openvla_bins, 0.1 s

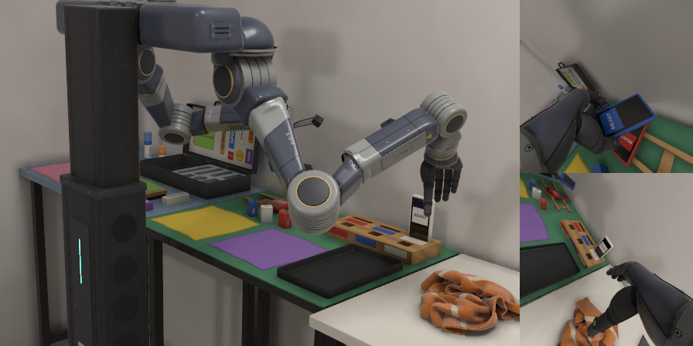R 355 63 1485, -3 97 25, 30 -23 92, 96, tips 15 -12 123, 21 106 124, 4 106 125, -13 107 122, -28 104 102. L 70 -22 2053, 7 87 48, 12 47 -87, 58, tips 15 -11 125, 24 -84 125, 6 -84 125, -10 -43 56, -22 -42 51. Base. Camera 628, 2 -97 -25

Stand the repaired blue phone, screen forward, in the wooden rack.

128 128 128 128 128 128 255 128 128 128 128 128 128 128 128 128 128 128 128 128 128 128 134 122 121 131 139 136 113 128 128 128 128 128 128 128 128 128 128 128 128 128 128 128 128 128 128
